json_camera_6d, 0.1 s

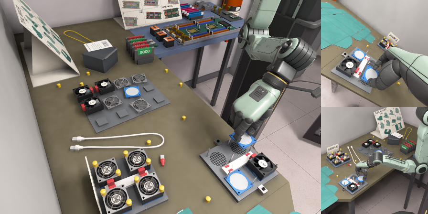R 258 84 677, -3 75 66, -86 32 -40, 22, tips 20 28 149, 20 84 150, 8 54 76, -13 51 68. Base. Camera 594, 5 -72 -69
{"arm": {"position": [0.258, 0.084, 0.677], "rotation": [0.516, 0.582, -0.629, -0.856, 0.321, -0.405], "gripper": 0.022, "thumb": [0.020, 0.028, 0.149], "index": [0.020, 0.084, 0.150], "middle": [0.008, 0.054, 0.076], "ring": [-0.013, 0.051, 0.068]}, "base": [0.000, 0.000, 0.000]}

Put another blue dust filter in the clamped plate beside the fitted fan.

{"arm": {"position": [0.258, 0.088, 0.680], "rotation": [0.508, 0.585, -0.633, -0.861, 0.316, -0.399], "gripper": 0.006, "thumb": [0.021, 0.041, 0.147], "index": [0.022, 0.071, 0.148], "middle": [0.008, 0.053, 0.076], "ring": [-0.013, 0.051, 0.068]}, "base": [0.000, 0.000, 0.000]}
